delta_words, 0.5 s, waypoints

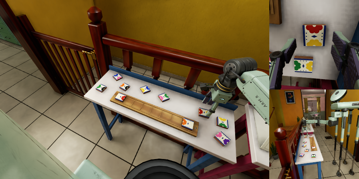R 363 516 345, 0 100 0, 33 0 94, 65. Base. Camera 574, 0 74 67, 100 0 0

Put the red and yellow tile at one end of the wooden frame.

R down 26 away 1 tipaway 0 B500500500
